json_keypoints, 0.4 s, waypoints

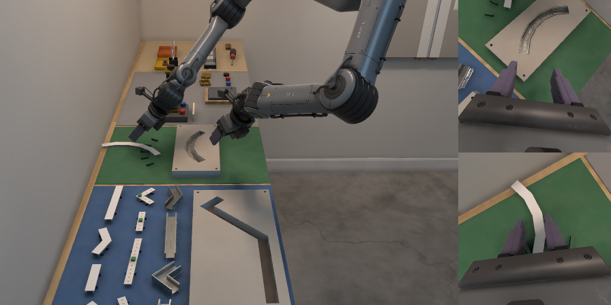R 561 -309 53, 51 -38 -77, -58 -81 1, 35. L 335 -48 137, 20 -61 -77, -95 -31 0, 60. Base. Camera 771 1261 845, -29 -83 -48, -95 32 2
{"right": {"points": [498.9, -263.3, 144.8, 576.6, -286.6, 52.2, 544.6, -331.3, 52.9]}, "left": {"points": [311.4, 24.7, 228.8, 297.0, -60.7, 136.7, 373.0, -36.0, 136.5]}, "base": [0.0, 0.0, 0.000]}

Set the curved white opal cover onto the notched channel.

{"right": {"points": [502.8, -273.6, 142.8, 581.5, -296.4, 50.9, 549.9, -341.3, 51.3]}, "base": [-0.1, 0.1, 0.000]}
